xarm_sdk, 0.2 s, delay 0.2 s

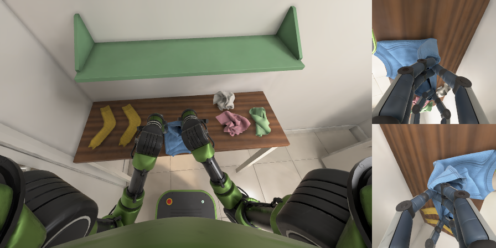R 476 9 944, 47 17 -87, -88 -1 -48, 0, tips 0 -5 146, 12 4 147, -12 4 147. L 455 111 945, 49 -9 -87, 87 14 48, 0, tips 0 5 146, 12 -6 148, -12 -4 147. Base. Camera 100 0 1531, 52 0 -85, 0 -100 0
right.set_servo_cartesian([476.1, 8.7, 944.0, -151.2, 8.4, -84.8])
right.set_gripper_position(0)
right.move_thumb(0.0, -5.1, 145.5)
right.move_index(11.5, 3.9, 147.3)
right.move_middle(-11.5, 4.0, 146.8)
left.set_servo_cartesian([455.4, 110.7, 944.7, 151.2, 8.6, 94.7])
left.set_gripper_position(0)
left.move_thumb(0.0, 5.4, 146.2)
left.move_index(11.5, -5.8, 148.2)
left.move_middle(-11.5, -4.1, 146.7)
base.move(0.0, 0.0, 0.0)

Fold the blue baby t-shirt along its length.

right.set_servo_cartesian([525.7, 11.2, 964.8, -151.8, 8.5, -84.9])
right.move_thumb(0.0, 18.1, 131.8)
right.move_index(11.5, -15.6, 136.6)
right.move_middle(-11.5, -15.4, 136.3)
left.set_servo_cartesian([505.0, 113.7, 965.1, 152.0, 8.6, 94.6])
left.move_thumb(0.0, -20.1, 131.1)
left.move_index(11.5, 16.6, 136.6)
left.move_middle(-11.5, 14.6, 136.5)
